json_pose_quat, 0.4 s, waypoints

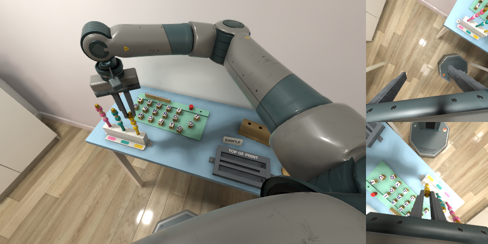R 540 35 215, -1 0 -100, 3 100 0, 17. L 424 458 389, 0 0 -100, 0 -100 0, 128. Base. Camera 125 -23 650, 56 -21 -80, -35 -94 0
{"right": {"position": [0.540, 0.035, 0.215], "rotation": [0.003, -0.014, -1.000, 0.002], "gripper": 0.017}, "left": {"position": [0.424, 0.458, 0.389], "rotation": [0.000, 1.000, 0.001, -0.001], "gripper": 0.128}, "base": [0.000, 0.000, 0.000]}

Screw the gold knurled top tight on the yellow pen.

{"right": {"position": [0.539, 0.035, 0.216], "rotation": [0.000, -0.007, -1.000, 0.004], "gripper": 0.040}}
